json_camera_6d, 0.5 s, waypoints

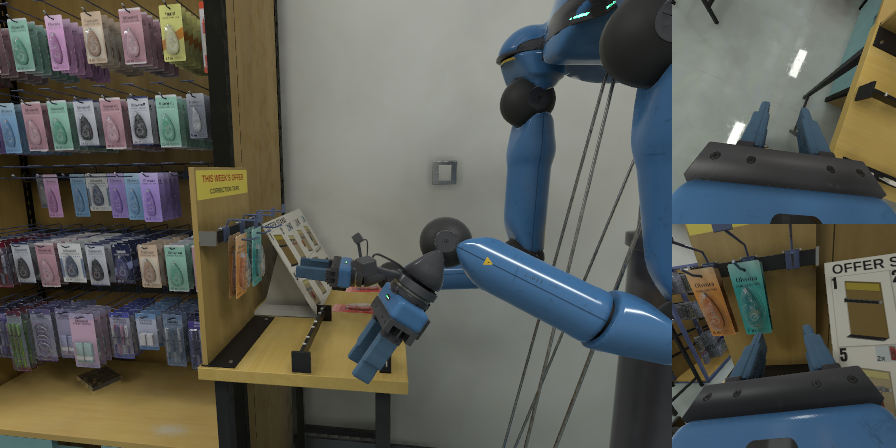R -83 110 931, -99 -10 6, 8 -22 97, 52. L 39 212 561, -55 83 7, -9 -14 99, 40. Base. Camera 410, -2 -99 -14
{"right": {"position": [-0.083, 0.110, 0.931], "rotation": [0.081, -0.971, -0.227, 0.084, -0.221, 0.972], "gripper": 0.052}, "left": {"position": [0.039, 0.212, 0.561], "rotation": [-0.828, -0.539, -0.153, -0.090, -0.142, 0.986], "gripper": 0.040}, "base": [0.000, 0.000, 0.000]}

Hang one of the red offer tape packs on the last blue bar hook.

{"right": {"position": [-0.016, 0.138, 1.024], "rotation": [-0.463, -0.872, -0.159, 0.103, -0.231, 0.967], "gripper": 0.052}, "left": {"position": [0.039, 0.212, 0.561], "rotation": [-0.828, -0.539, -0.153, -0.090, -0.142, 0.986], "gripper": 0.040}, "base": [0.000, 0.000, 0.000]}
